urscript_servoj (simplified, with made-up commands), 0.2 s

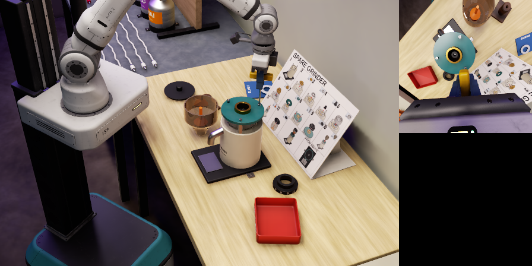R joints -34 30 97 0 53 -167, 517 308 299, 0 1 -100, -36 93 0, 16. Torso joints 574. Base. Camera 1201 -1017 1343, -43 63 -64, 82 57 0
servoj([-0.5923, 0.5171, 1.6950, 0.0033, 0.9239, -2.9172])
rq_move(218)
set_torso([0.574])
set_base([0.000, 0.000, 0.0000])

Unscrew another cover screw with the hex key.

servoj([-0.5917, 0.5210, 1.6919, 0.0046, 0.9273, -2.9189])
rq_move(255)
set_base([0.000, 0.000, 0.0005])
